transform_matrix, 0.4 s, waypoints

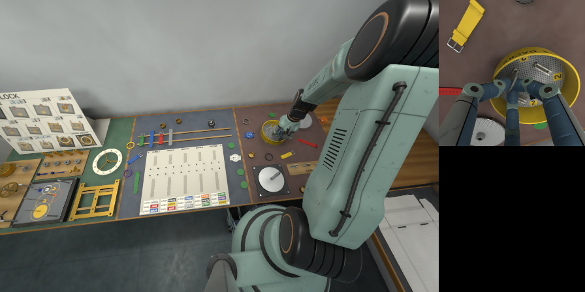R 406 -165 846, 1 0 -100, 87 50 0, 0, tips 0 -9 146, 6 5 144, -6 5 144. Base. Head -6 63. Camera 35 203 1510, 45 -5 -89, -11 -99 0
matrix: -0.498 0.867 0.006 0.406 0.867 0.498 -0.004 -0.165 -0.007 0.003 -1.000 0.846; gripper: 0.000; thumb: 0.000 -0.009 0.146; index: 0.006 0.005 0.144; middle: -0.006 0.005 0.144
base: 0.000 0.000 0.000
head: -0.106 1.097

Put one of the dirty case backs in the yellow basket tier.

matrix: -0.498 0.867 0.007 0.406 0.867 0.498 -0.004 -0.165 -0.007 0.004 -1.000 0.843; thumb: 0.000 0.002 0.140; index: -0.004 -0.003 0.136; middle: 0.005 -0.003 0.136
